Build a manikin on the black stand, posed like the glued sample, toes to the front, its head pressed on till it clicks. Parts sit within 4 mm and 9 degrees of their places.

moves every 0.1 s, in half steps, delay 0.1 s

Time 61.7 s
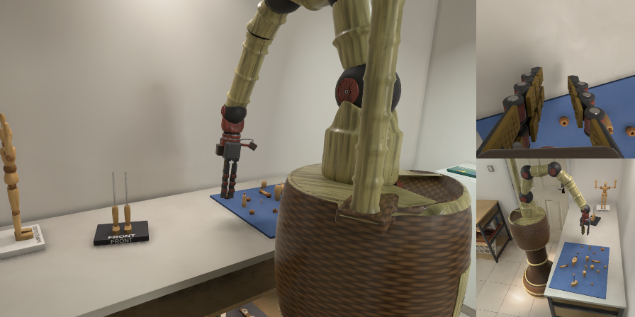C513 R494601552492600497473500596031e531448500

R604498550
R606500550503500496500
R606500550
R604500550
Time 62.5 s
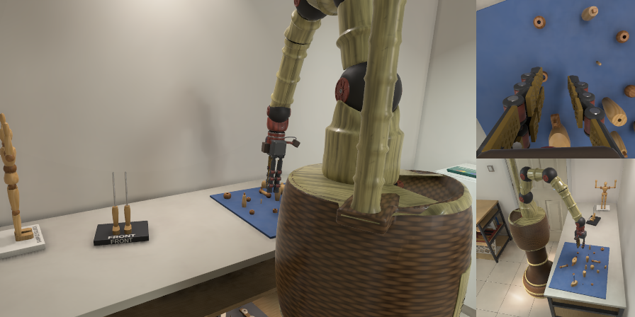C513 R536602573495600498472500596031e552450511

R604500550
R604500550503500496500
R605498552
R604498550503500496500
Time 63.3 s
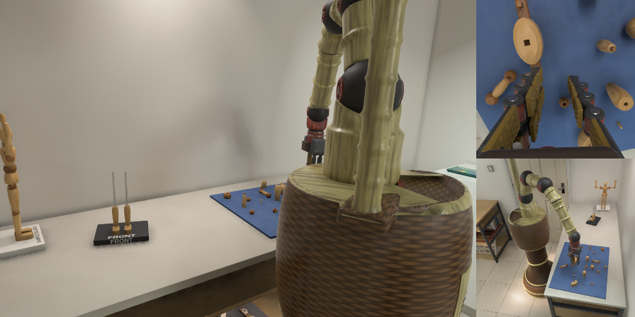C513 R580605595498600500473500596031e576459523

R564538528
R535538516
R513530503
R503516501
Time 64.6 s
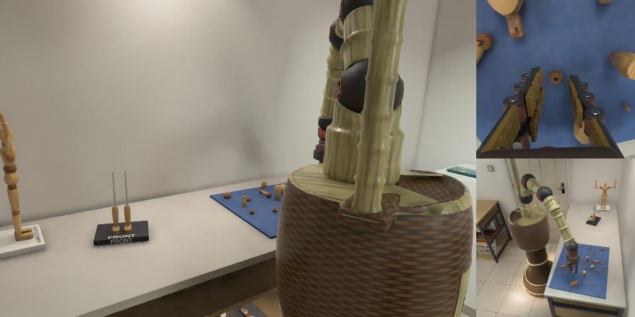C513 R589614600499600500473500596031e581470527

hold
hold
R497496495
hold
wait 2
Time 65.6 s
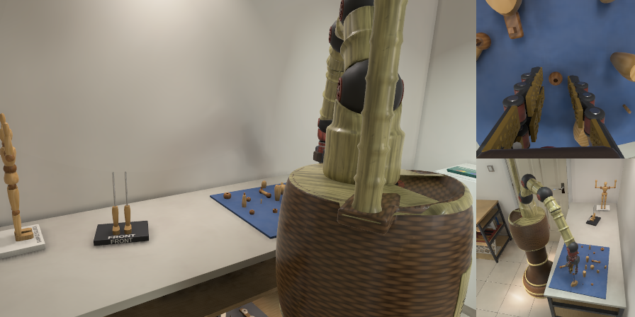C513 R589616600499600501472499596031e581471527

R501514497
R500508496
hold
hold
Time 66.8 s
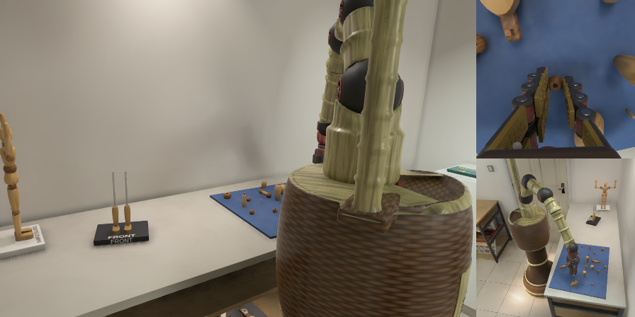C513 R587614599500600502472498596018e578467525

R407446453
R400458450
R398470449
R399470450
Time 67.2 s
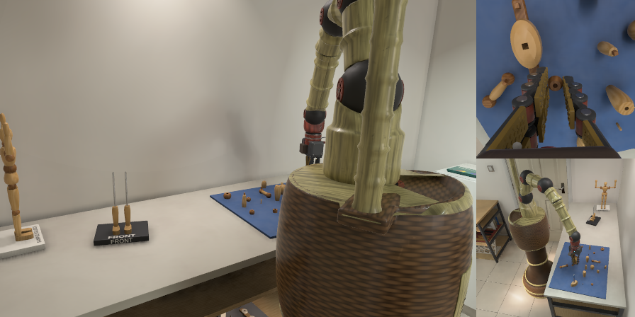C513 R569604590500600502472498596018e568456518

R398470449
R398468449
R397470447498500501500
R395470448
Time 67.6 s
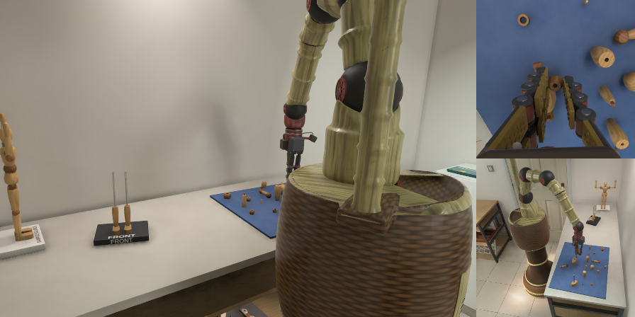C513 R548599580500600502472498596018e557449511

R395470448
R396470450
R398470449
R396470450
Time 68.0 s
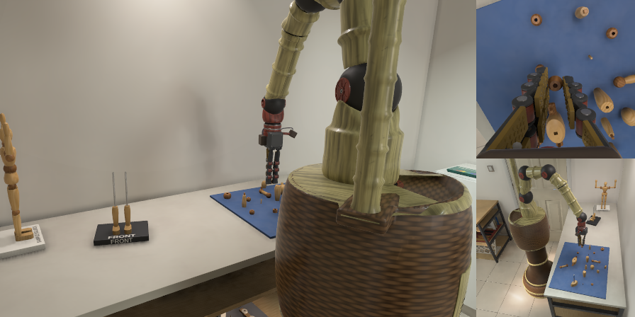C513 R527594570500600501472499596018e547444503

R396470450
R396470450
R396470450
R397472447
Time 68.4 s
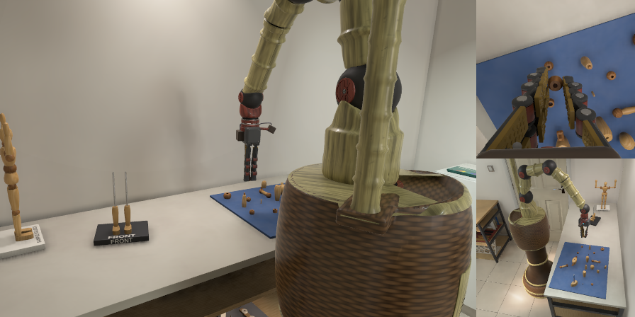C513 R509589561500600501472499596018e540441498

R395470448
R396470450
R394468450
R396470450
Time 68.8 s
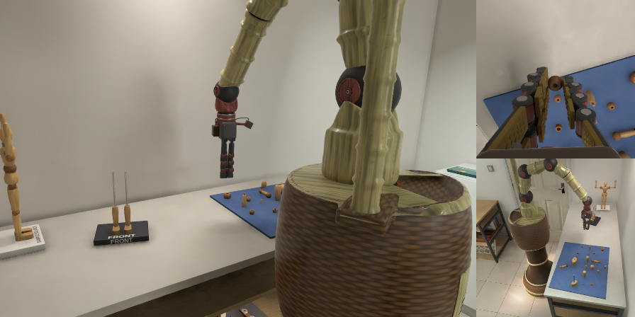C513 R486583550500600501472499596018e529438490

R396470450
R396470450
R396472450
R395468452
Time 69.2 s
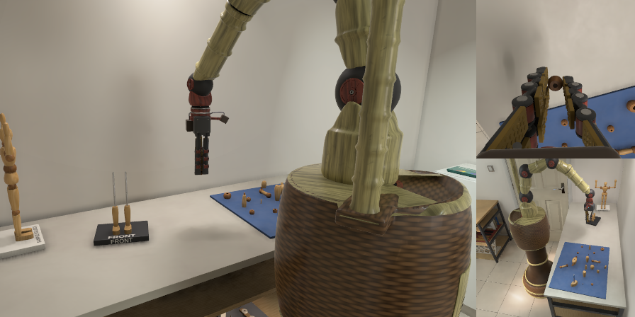C513 R465578540500600501472499596018e520438484

R397470451
R397470451
R398472449
R399470450
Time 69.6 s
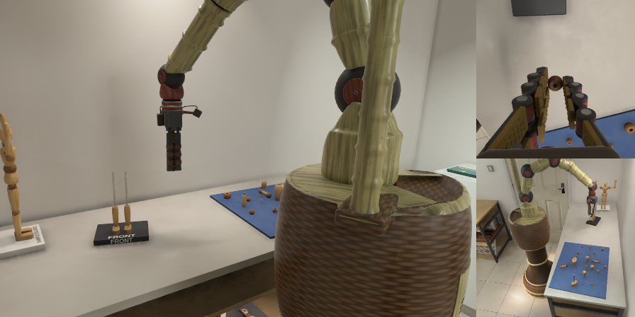C513 R446573531500600501472499596018e513439481

R399470450
R397470451
R400472452
R405474454
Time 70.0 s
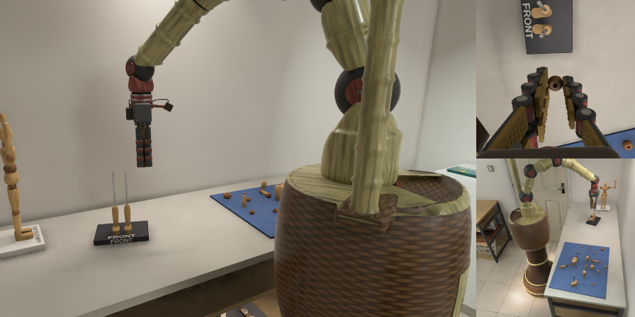C513 R425568521500600501472499596018e503442476

R424482465
R446492473
R473502487
R490506494501502502500
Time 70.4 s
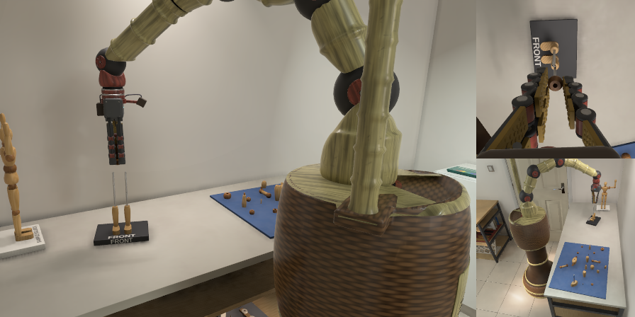C513 R409565513500600500472500596018e494446473

Re489530501
R503500501500500500500
hold
hold
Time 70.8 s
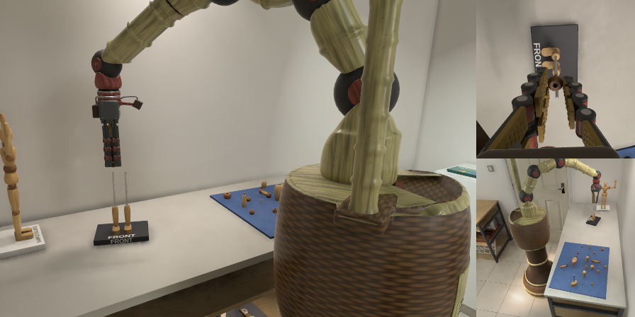C513 R407566512500600501473499596018e493448473

hold
hold
hold
R508496503
hold
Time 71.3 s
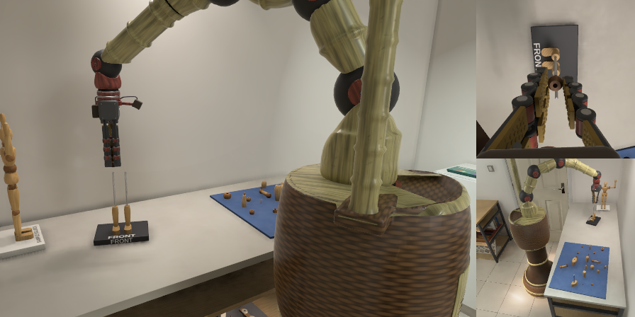C513 R407566512500600501472499596018e493448473

hold
hold
R500504500
R497512499499500503500
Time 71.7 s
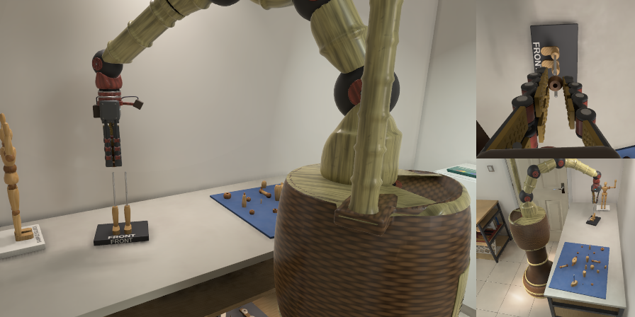C513 R407566512500600501472499596018e493449473

R497514499
R500510500
R504506500
R506504499
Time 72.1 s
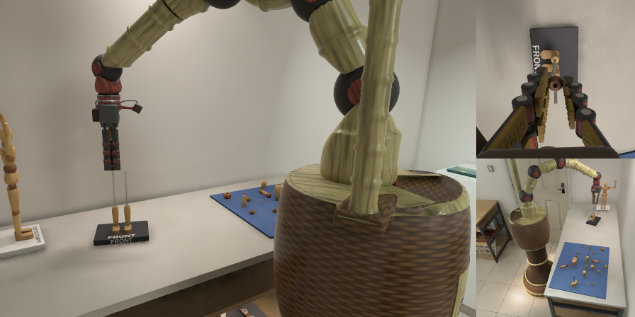C513 R406569512499600500472499596018e493450473

R504502500
R503502501
R503506501
R503506501
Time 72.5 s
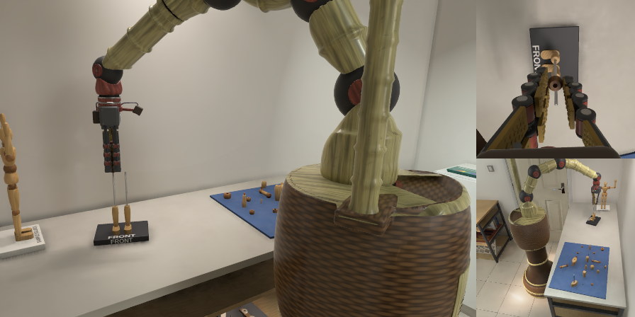C513 R407570512499600500472500596018e492450473

hold
hold
hold
R504526500
R504560500
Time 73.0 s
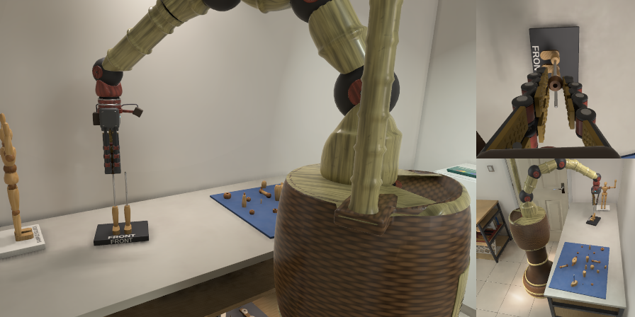C513 R407571512499600500472499596018e492451474

R503594501
R501602502
R503590501
R503566501499500503515
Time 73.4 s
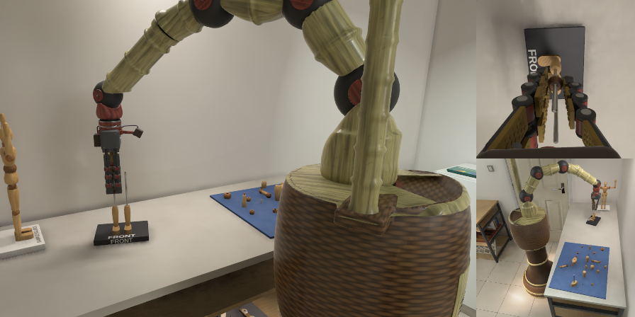C513 R406592512500600500473500596018e486463476

R504536500
R504520500501500502500
hold
hold
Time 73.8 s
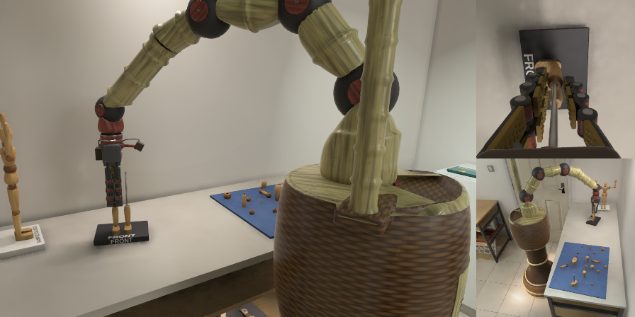C513 R407598512499600499473500596024e485466477

hold
Re497524504
R503498501
hold
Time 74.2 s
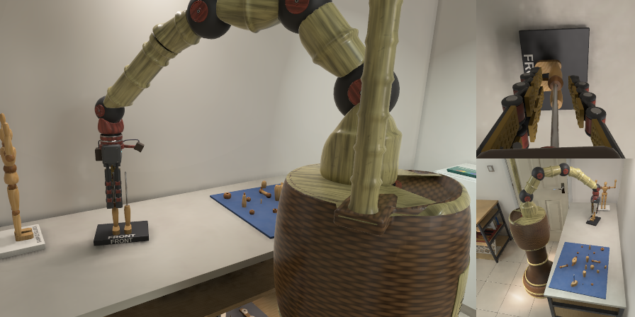C513 R407598512499600500472500596033e485467477

R503496501
R514490506
R536478513
R565476526
R592490536
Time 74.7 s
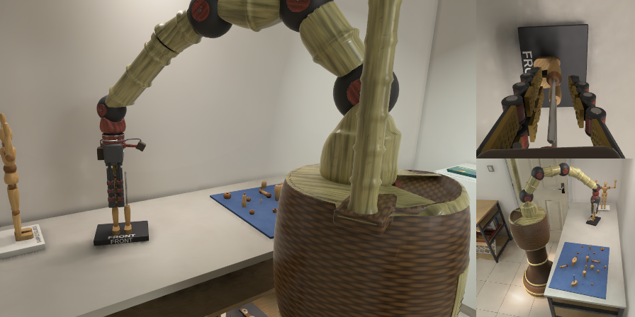C513 R409597513499600500473500596033e487465477

R608506544
R613514546
R611512547
R611514547
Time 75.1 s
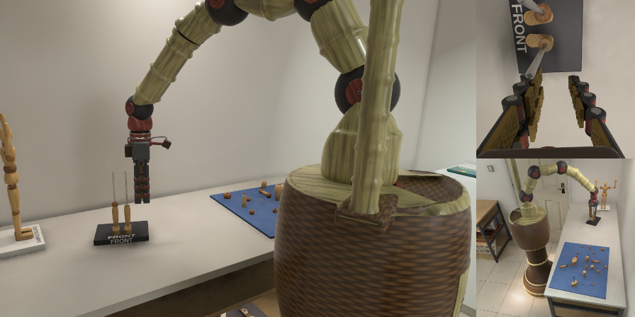C513 R431598523498600500473500596033e500456483

R611512547
R613512546
R613512546
R612514544
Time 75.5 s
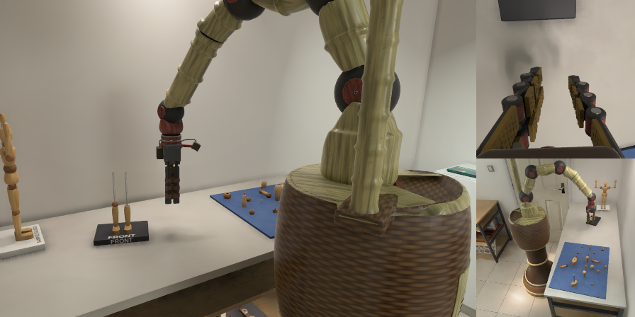C513 R453601532498600500473500596033e510453489

R610514545
R611512547
R611512547
R612512544
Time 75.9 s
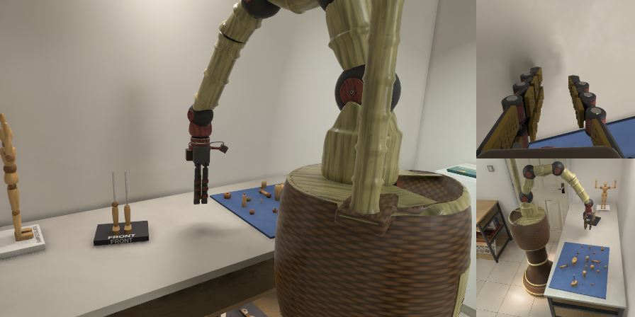C513 R472604541498600500472500596033e518452494

R609512543
R610514545
R610514545
R609514543
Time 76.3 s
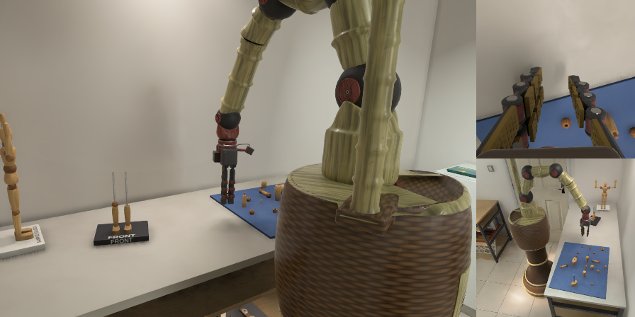C513 R497607552498600500473500596033e531452502

R593514538
R571516529
R542516517
R520514508
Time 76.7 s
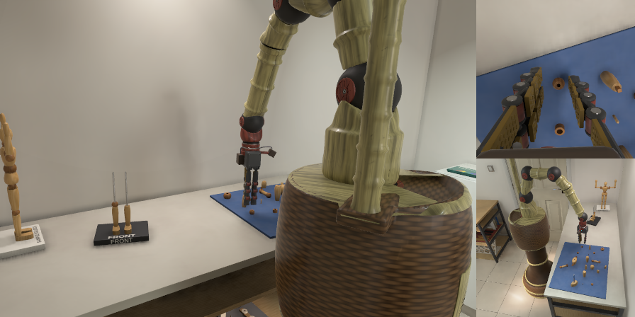C513 R513611559498600500473500596033e538454507

R505508502
hold
hold
hold
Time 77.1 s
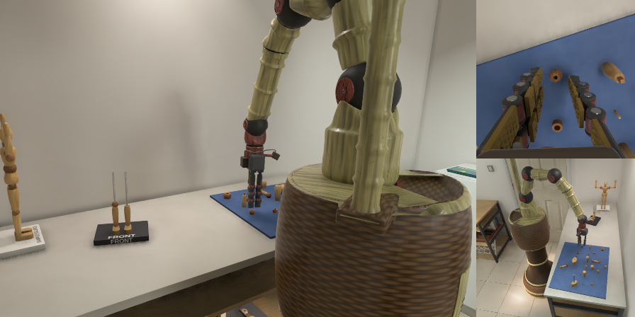C513 R516613560499600500473500596033e539456508

hold
hold
R497498495
hold
hold
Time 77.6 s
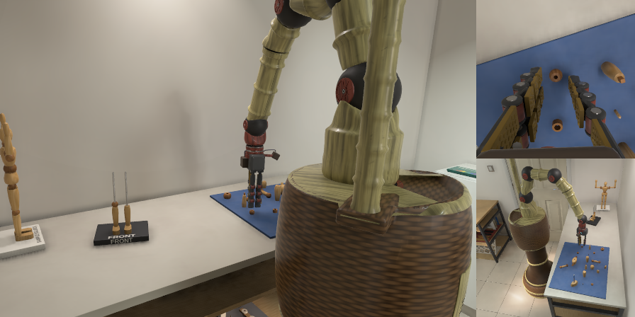C513 R516613560499600500473500596033e539456508

hold
R504512498
R504528500
R504534500
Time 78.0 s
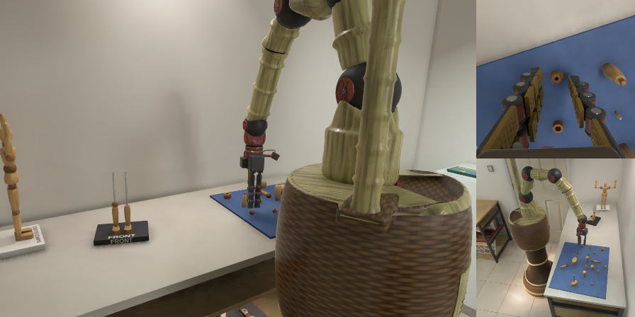C513 R516614560499600500473499596033e539456508

R501526502503500501467
R501516497
R500508496
R501500497500500500500
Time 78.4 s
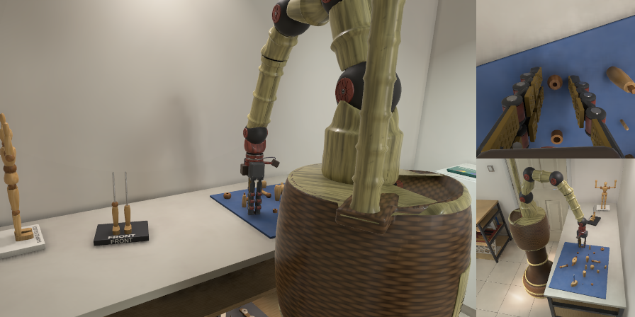C513 R516621560499600501473499596033e538461511

hold
R501498497
hold
hold
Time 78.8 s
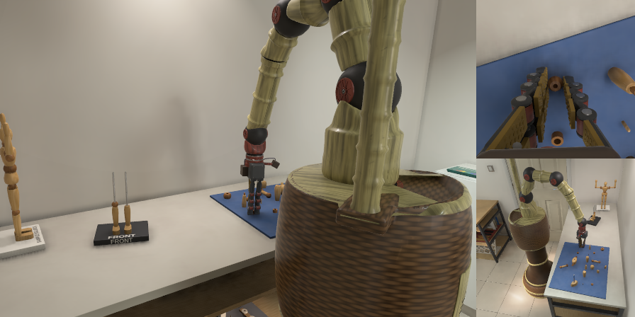C513 R516621560499600501473499596018e538461511

hold
hold
R487476491
R470454484
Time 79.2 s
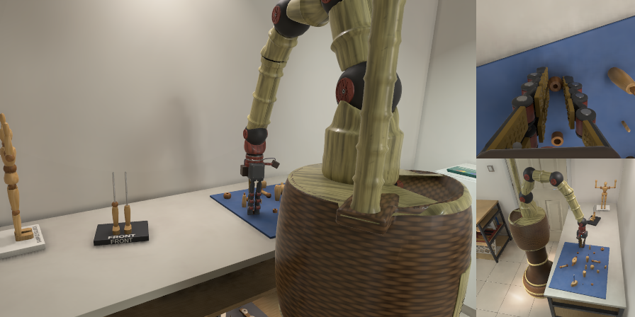C513 R516621560499600501473499596018e537461511

R442438473
R423442463
R411444458
R408446459500500500500
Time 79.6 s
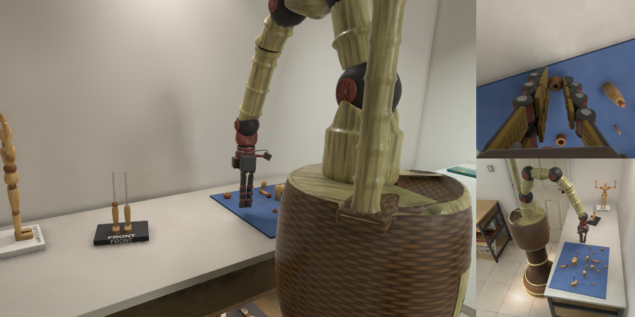C513 R506612555499600501473499596018e533454505

R408446459
R409446457
R409444457
R409446457
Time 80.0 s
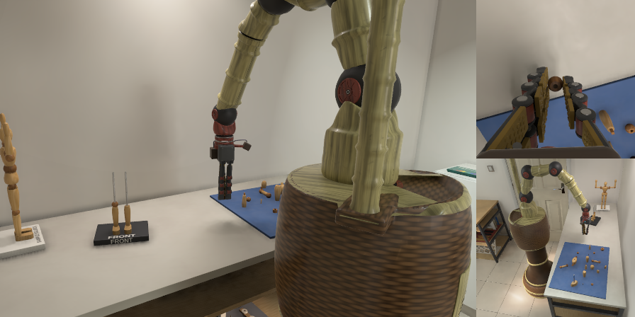C513 R487602547500600502473498596018e525448496

R408446459
R408446459
R409446458
R409446458
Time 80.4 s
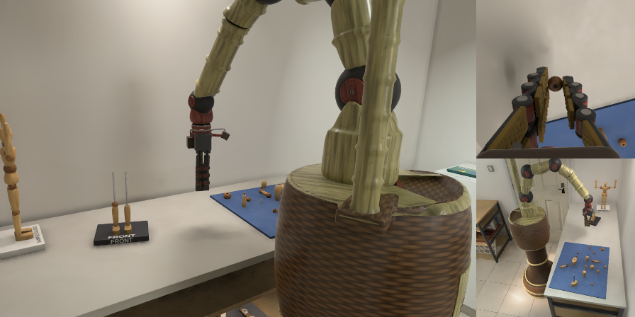C513 R466590538500600501473499596018e517443487

R408446459
R408446459
R409446458
R409446458501500502500
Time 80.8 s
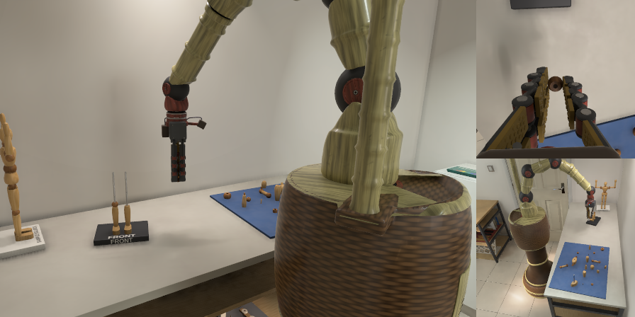C513 R450581530500600501473499596018e512441482

R409446458
R409446458
R410448460
R417454464
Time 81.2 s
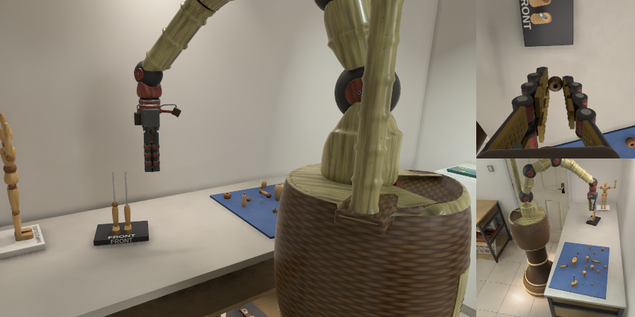C513 R429569520499600502473498596018e504440475

R434466471
R453480479
R476494488
R491502496
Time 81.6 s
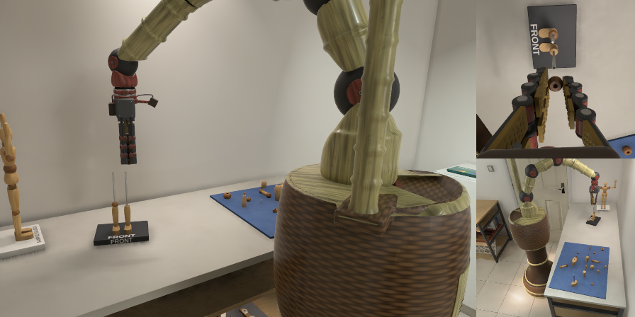C513 R417564515499600502473498596018e499442473

hold
R503500501
hold
hold
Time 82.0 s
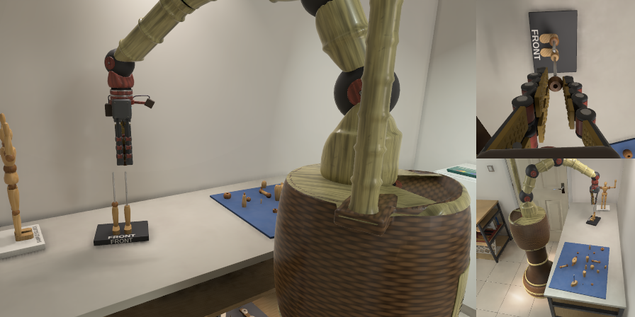C513 R415565514499600501473498596018e498443473

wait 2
R506496504
hold
R506496504
hold
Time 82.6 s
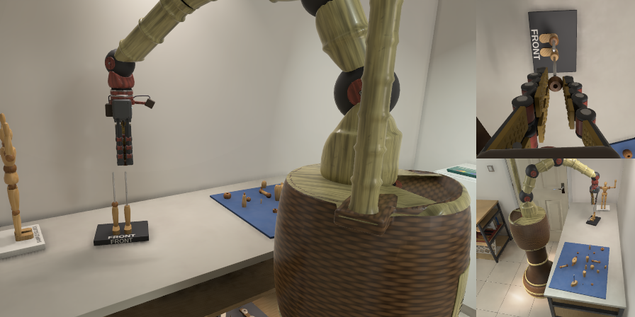C513 R415565515499600501472498596018e499443473

hold
hold
R502506499
R499516498499500503500
R499520498
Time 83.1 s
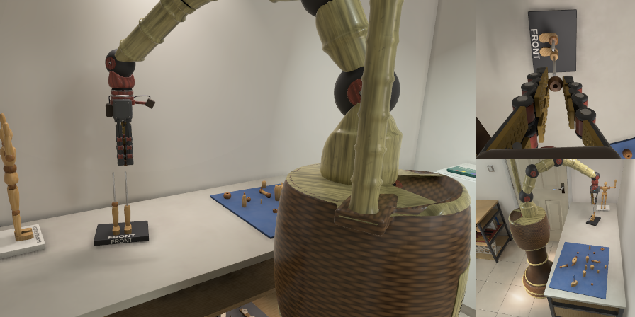C513 R416565515499600501473498596018e498443473

R502512499
R504506500
R504504500
R504504500
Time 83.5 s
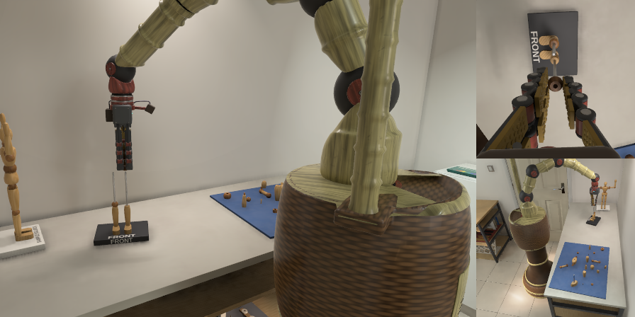C513 R415569514498600501473498596018e497445474

R503504501
R503504501
R503504501
R503502501
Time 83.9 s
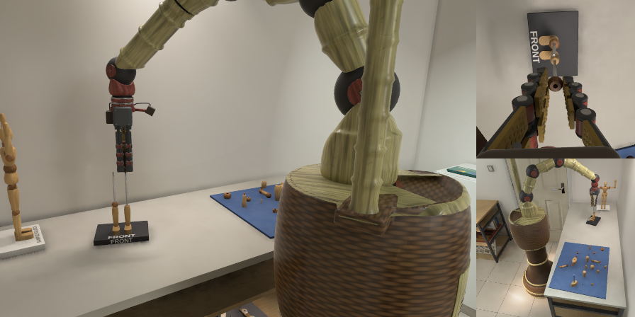C513 R415571514498600501473498596018e497445474

hold
hold
hold
R504526500
R503560501
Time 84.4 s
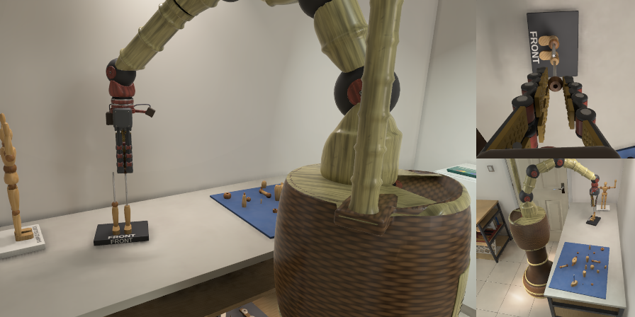C513 R415571514498600501473498596018e497446474

R502594499
R500602500
R503590501
R503566501501500502514
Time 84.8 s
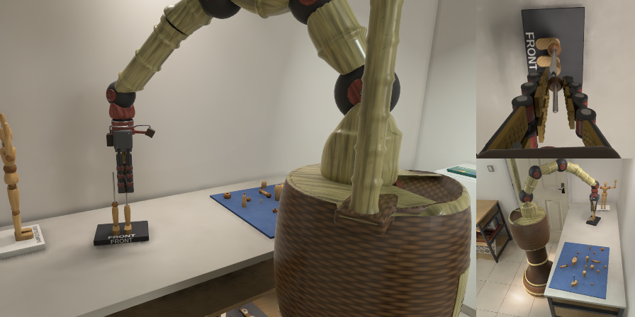C513 R415590514499600501473499596018e492455477

R503536501
R503522501
Re505530497
Re507526496
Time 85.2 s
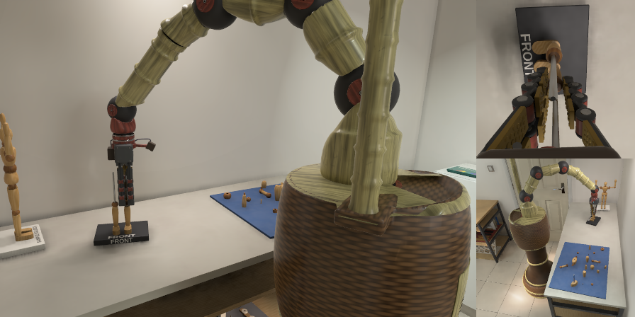C513 R415598515499600501473499596018e489461478

hold
hold
hold
hold
hold
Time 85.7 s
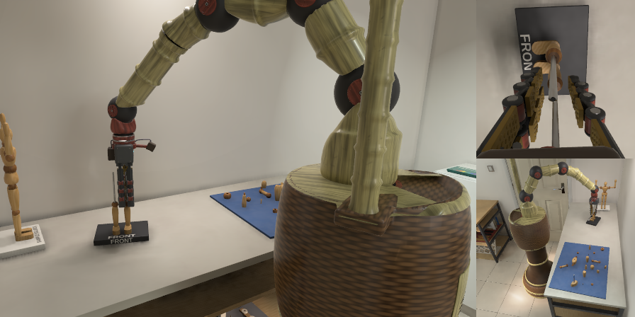C513 R415598515498600501473498596032e490463477

R522482504
R546468510
R577470524
R598486533
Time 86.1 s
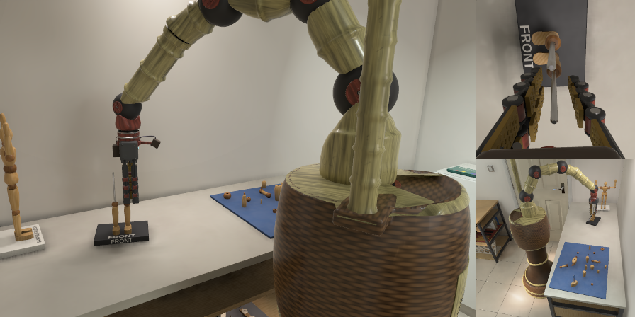C513 R420594516498600501473498596032e493459477

R607498547
R601500554500500500508
R598502560
R598500560
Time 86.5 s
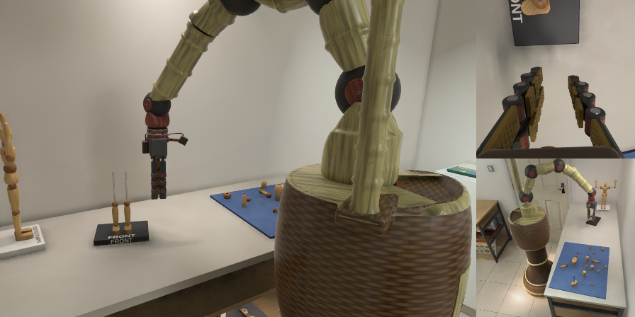C513 R440594526498600501473498596032e503452482

R597498563499500498500
R599498562
R597500563
R597500563
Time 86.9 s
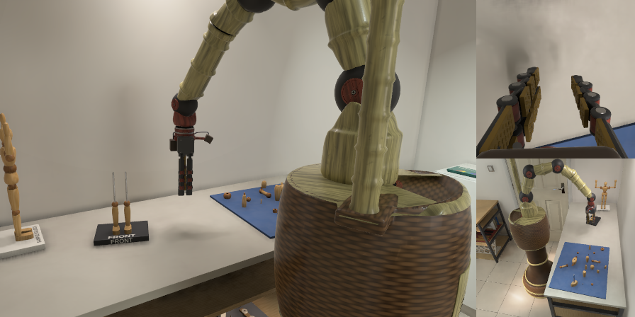C513 R459595539498600501472499596040e513449488

R597500563
R598500560
R598500560
R596498561
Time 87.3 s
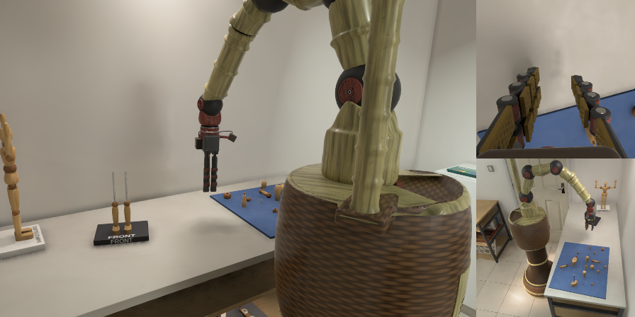C513 R478596552498600500472499596040e522448495

R594500562
R594500562
R596500561
R596498561
